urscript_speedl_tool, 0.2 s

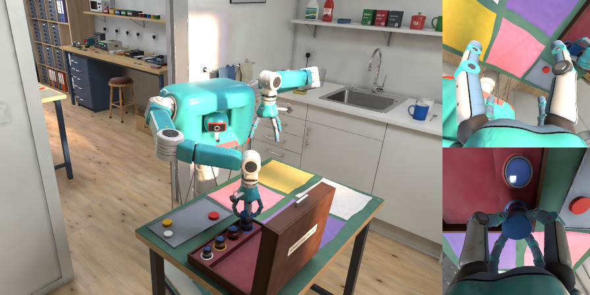R 113 755 1096, -1 100 0, -6 0 100, 42, tips 0 -27 123, 28 0 122, 0 29 123, -27 0 122. L 191 528 1341, 0 100 0, 51 0 -86, 126, tips 0 73 123, 73 0 123, 0 -73 123, -73 0 123. Base. Camera 847, 1 41 91, 100 -2 0

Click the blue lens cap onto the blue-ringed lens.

speedl(in_tool([-0.003, -0.002, 0.008, 0.00, 0.00, 0.00]), a=5) # right
rq_move(200) # right
set_thumb([0.000, 0.000, 0.000]) # right
set_index([0.000, 0.000, 0.000]) # right
set_middle([0.000, 0.000, 0.000]) # right
set_ring([0.000, 0.000, 0.000]) # right
speedl(in_tool([0.000, 0.000, 0.000, 0.00, 0.00, 0.00]), a=5) # left
rq_move(0) # left
set_thumb([0.000, 0.000, 0.000]) # left
set_index([0.000, 0.000, 0.000]) # left
set_middle([0.000, 0.000, 0.000]) # left
set_ring([0.000, 0.000, 0.000]) # left
set_base([0.000, 0.000, 0.00])
